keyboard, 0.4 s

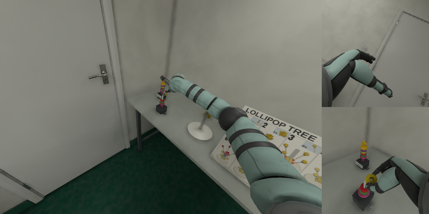R 64 342 654, -47 83 30, 53 -1 85, 15, tips 13 20 104, 13 57 105, 6 38 52. L -506 208 -148, 9 0 100, 91 41 -8, 81, tips 13 10 103, 18 -89 104, 3 -89 105. Base. Head -24 24. Camera 508, 5 58 82, 100 -9 0

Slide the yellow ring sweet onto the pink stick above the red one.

R> a11 f12 w8 x14
